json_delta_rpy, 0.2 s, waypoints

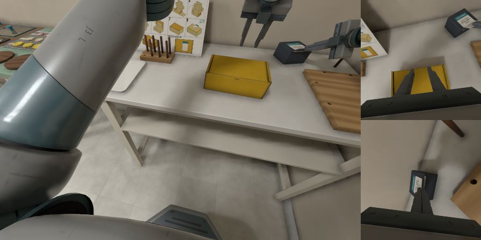R 962 -430 96, 78 29 -56, -53 -19 -83, 0. L 785 -118 164, 44 -2 -90, -6 -100 -1, 45. Base. Camera 132 15 408, 62 15 -77, 23 -97 0

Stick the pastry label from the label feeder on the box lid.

{"right": {"position": {"x": 0.1, "y": 0.7, "z": 0.5}}, "left": {"position": {"x": 0.1, "y": 0.1, "z": 0.0}}, "base": {"forward": -0.1, "left": 0.0, "turn_left": 0.0}}
